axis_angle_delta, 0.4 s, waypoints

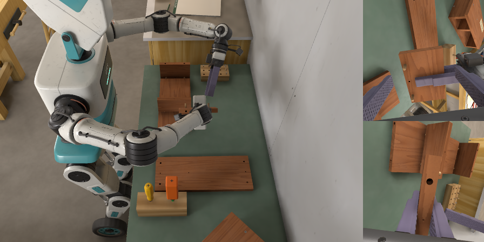R 490 -2 169, -1 69 -72, -1 72 69, 18. L 541 40 229, -24 -70 -68, 0 -70 72, 122. Base. Camera 420 -864 1180, 0 62 -78, 100 -1 -1

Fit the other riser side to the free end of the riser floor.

right position: -1.1 -0.3 0.0; rotation: -0.98 0.01 -0.20 2.5; gripper: 0.0
left position: -0.5 1.0 0.0; rotation: 0.53 0.52 0.67 2.9; gripper: 8.5
base: 0.0 0.0 0.0
